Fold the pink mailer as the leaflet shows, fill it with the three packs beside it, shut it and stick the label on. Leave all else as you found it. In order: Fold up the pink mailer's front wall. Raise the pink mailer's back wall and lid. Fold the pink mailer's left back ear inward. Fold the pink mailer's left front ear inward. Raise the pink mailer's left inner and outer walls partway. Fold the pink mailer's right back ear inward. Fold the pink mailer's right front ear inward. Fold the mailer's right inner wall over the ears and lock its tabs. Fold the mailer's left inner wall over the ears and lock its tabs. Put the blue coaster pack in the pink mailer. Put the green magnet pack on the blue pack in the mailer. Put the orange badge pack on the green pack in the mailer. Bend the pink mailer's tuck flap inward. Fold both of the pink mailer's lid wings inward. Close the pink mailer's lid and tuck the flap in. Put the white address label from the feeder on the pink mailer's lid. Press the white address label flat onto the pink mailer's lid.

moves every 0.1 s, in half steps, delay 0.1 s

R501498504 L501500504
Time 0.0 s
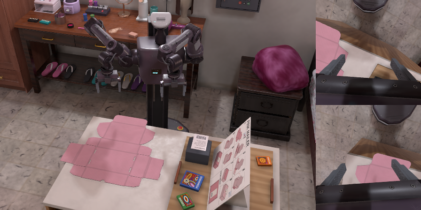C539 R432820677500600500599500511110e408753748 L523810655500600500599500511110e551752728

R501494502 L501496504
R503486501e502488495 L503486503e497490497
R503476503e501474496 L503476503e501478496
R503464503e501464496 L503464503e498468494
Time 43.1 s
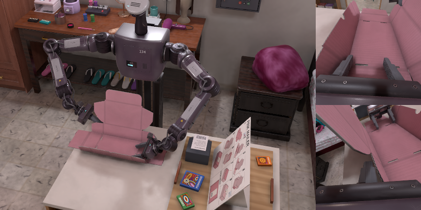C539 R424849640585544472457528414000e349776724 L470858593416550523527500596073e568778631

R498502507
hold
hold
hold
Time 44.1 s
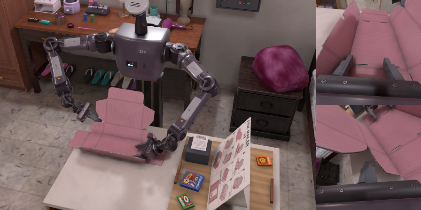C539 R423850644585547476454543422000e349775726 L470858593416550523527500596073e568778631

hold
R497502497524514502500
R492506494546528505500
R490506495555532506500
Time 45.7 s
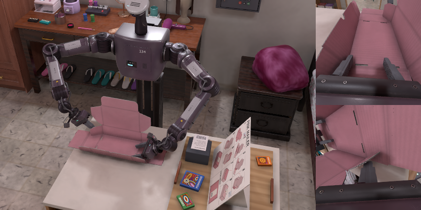C539 R416853629571570492435570529000e352774706 L470858593416550523527500596073e568778631

R562500454495502487500e517514460
R572500476
R571500490
R544500493
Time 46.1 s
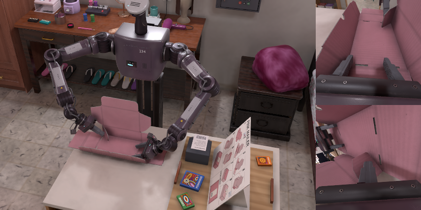C539 R430853621576564490441575528000e355778697 L470858593416550523527500596073e568777631

R508500487499500503500 L512542509
R463500469494500513500
R423498457491498522500
R398500464490498531500
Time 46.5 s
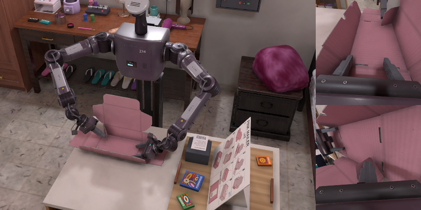C539 R427852616573568488436573525000e357778694 L471858593416550523527500596073e568777631

R388500472491498535500
R391500462497500533500
R401502444503500531500
R424502423504500524500
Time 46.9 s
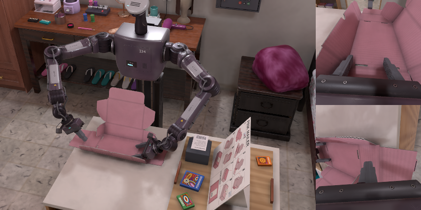C539 R402852608554583485420556522000e357770691 L470858593416550523527500596073e568777631

R453500411503500514500
R491500420501500502500
R523500439497500492500
R545502478496500489500
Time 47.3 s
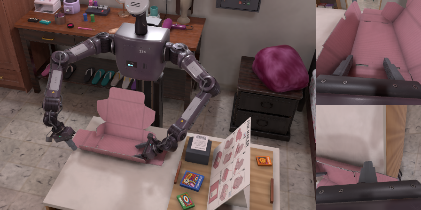C539 R395852591549586487417551523000e370768674 L471858593416549523527500596073e568777631

R554502515495500487500
R543500544
R535500557499500496500e455500552
R543500555
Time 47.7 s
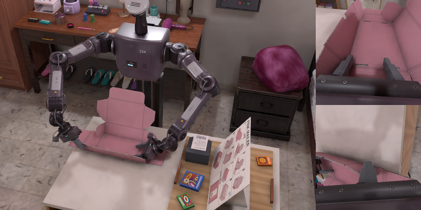C539 R404852595555582484420557521000e367771678 L470858593416550523527500596073e568777632

R559504545
R570504524
R573504503
R570502483
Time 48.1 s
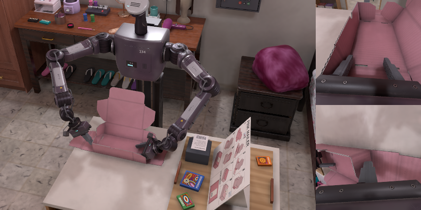C539 R417852603555582484421557521000e362771685 L470858593416550523527500596073e568778632

R564500471
R539500478
hold
R499500498
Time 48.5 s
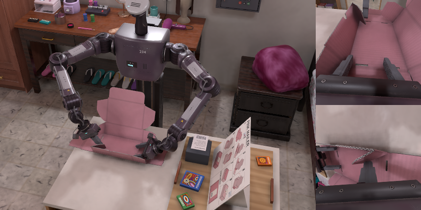C539 R428853599555582485421557521000e366773679 L471858593416549523527500596073e568777632

hold
hold
hold
R499502498
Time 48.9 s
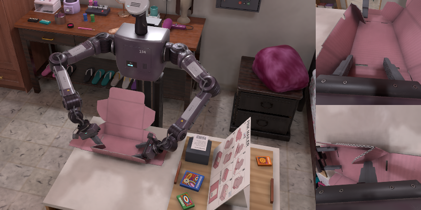C539 R428852599555582485421557521000e366773679 L471858593416550523527500596073e568777632

hold
R497502499
hold
hold
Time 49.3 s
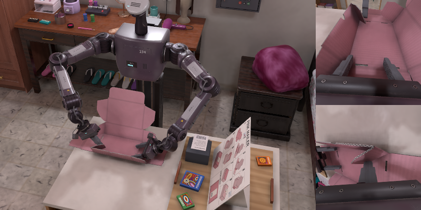C539 R427852599555582485421557521000e366773679 L471858593416550523527500596073e568777632

hold
R492502532502502506500
R478502563503504509500
R451500566503502516500
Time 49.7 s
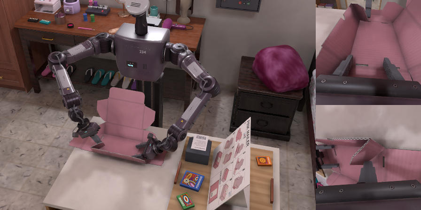C539 R426853604553584485419555522000e365773681 L471858593416549523527500596073e568777632

R427500558506500521500
R409502547509500526500
R397504539510498533500e490466519
R394506536510494539500
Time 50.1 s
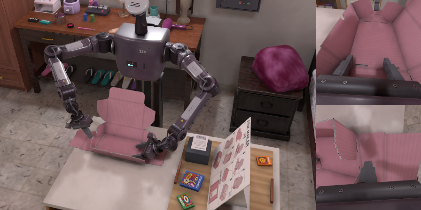C539 R408853617537592488411539525000e358769691 L470858593416550523527500596073e568778632

R396508537511490543500
R406510534511488543500
R418512527510490539500
R450520514507494525500
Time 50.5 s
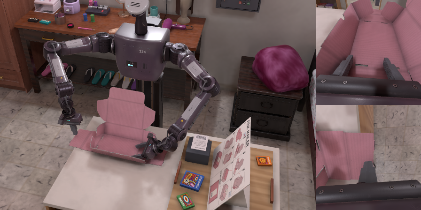C539 R386855625508600497402508520000e357762692 L470858593416550523527500596073e568777632

R482526504504496511500
R500524500
R506518498
R508512497
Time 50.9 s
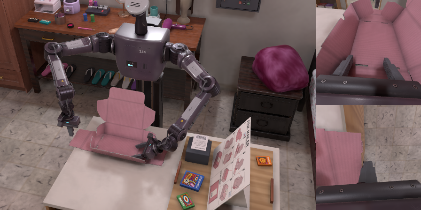C539 R382859626500600500402500518000e358763690 L470858593416550523527500596073e568777632

R509508497
R515504495
R517502494498500501500
R515496495484500502500
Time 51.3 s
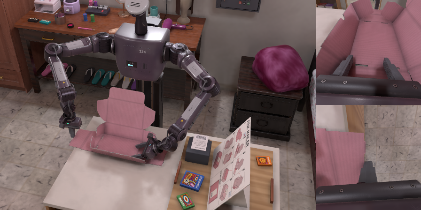C539 R384861626499600500402499518000e359764689 L470858593416550523527500596073e568777632

R513488495467500503500e473496550
R513486495451502500500
R517486494441506496500
R520486495447514483500
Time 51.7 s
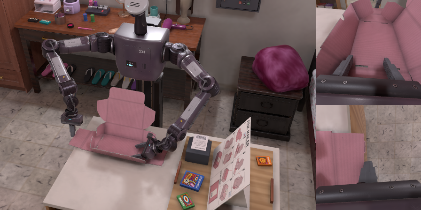C539 R384859625496596472402502520000e353764700 L470858593416550523527500596073e568777631

R521484494460518470500
R521482493474512463500
R523480492485498463500
R526472489493476475500
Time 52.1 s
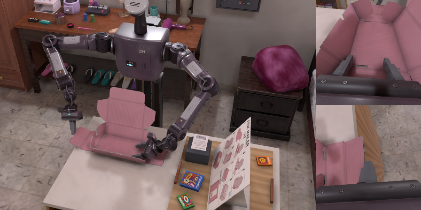C539 R386856625511585448408528527000e348769722 L470858593416550523527500596073e568777631

R529464485502460487500
R534456483519470483500
R541448483538486476500
R550446484549492465500e516466407
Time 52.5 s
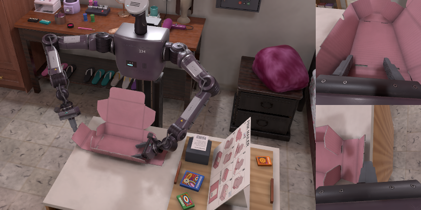C539 R391848622533585459410541512000e348768721 L471858593416550523527500596073e568778631

R560446485549494459500
R564444483529496462500
R566448483506498468500
R570460481498500482500
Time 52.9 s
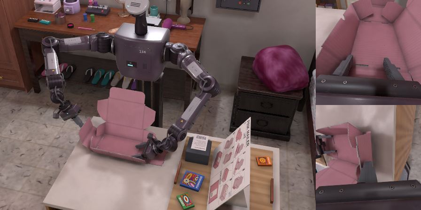C539 R403836619557580483423560522000e352763705 L470858592416549523527500596073e568777631

R575472479498500494500
R579488478
R572500481
R544502486
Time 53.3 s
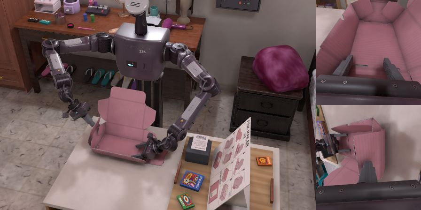C539 R419831615561577482426564521000e354763700 L471858593416550523527500596073e568777632

R513496495
R497466499502500506500
R495436498505502513508e509456490
R506434494512514517500
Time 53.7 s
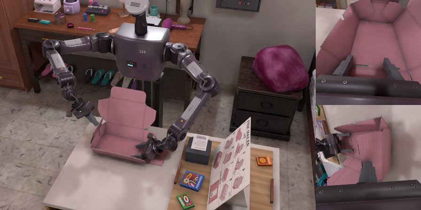C539 R422826614559579483424561522000e355762697 L470858593416550523527500596073e568777632

R516452490523528517522
R528482484536550517500
R536502481542564517500
R525508487529544511500
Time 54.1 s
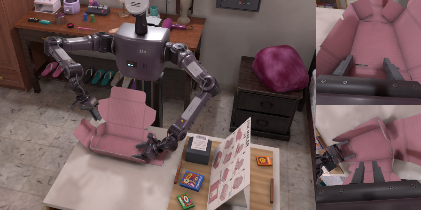C539 R426817611543589486429543555022e361754689 L471858593416550523527500596073e568777632

R509504495
R500502500500502500500
R499500503
R500500500500500500500
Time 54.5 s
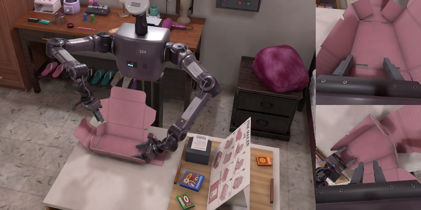C539 R429818610539591488436536567022e365752683 L471858593416550523527500596073e568777632

R505506496503506501516
R520530491517540507500
R537556485529576511532e544514446
R543570483533588514500e556518437
